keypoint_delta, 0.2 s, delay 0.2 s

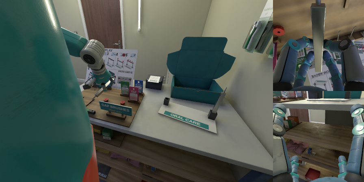R 223 412 -20, -7 -5 100, 68 73 9, 126, tips 0 -73 123, 72 0 123, 0 72 123, -72 0 123. L -169 254 482, -7 88 46, -95 8 -29, 19, tips 0 16 122, 16 0 122, 0 -17 122, -16 0 123. Base. Head 57 30. Camera 1227, 0 50 86, 100 0 0

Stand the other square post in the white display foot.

R500500500i500500500m500500500 L569485487535462562504482522t500478484i465500472m500534473r536500471 B500500500 E499500
